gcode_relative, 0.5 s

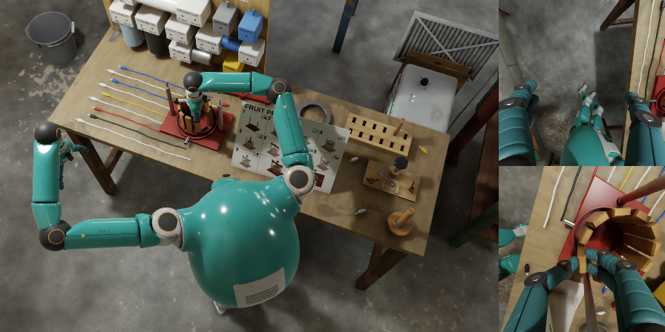R 504 -4 172, 4 2 -100, 97 -23 4, 6, tips 0 -11 145, 12 11 146, -12 12 146. L 361 469 315, 1 0 -100, 64 -77 1, 126, tips 0 75 145, 12 -74 147, -12 -74 147. Base. Camera -490 189 1771, 40 -18 -90, -35 -94 3

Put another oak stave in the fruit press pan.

T1 G91 G1 X0.3 Y0.5 Z-20.4 A0.0 B0.0 C0.0 S0.0
